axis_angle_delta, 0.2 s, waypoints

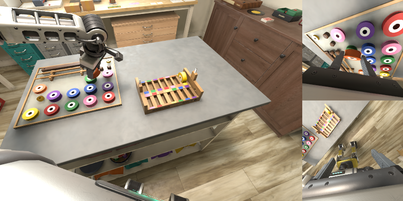R 302 -159 473, 0 0 -100, 0 -100 0, 110. L 461 376 80, 10 44 -90, -99 -1 -12, 51. Base. Head 16 52. Camera 112 21 429, 59 17 -79, 27 -96 0

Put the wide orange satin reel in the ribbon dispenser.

right position: 0.0 0.0 0.1; rotation: 0.73 -0.55 0.42 0.1
left position: 1.7 -6.3 1.3; rotation: -0.93 -0.20 0.32 15.6; gripper: 4.5
base: 0.0 0.0 0.0
head: -0.1 -0.2
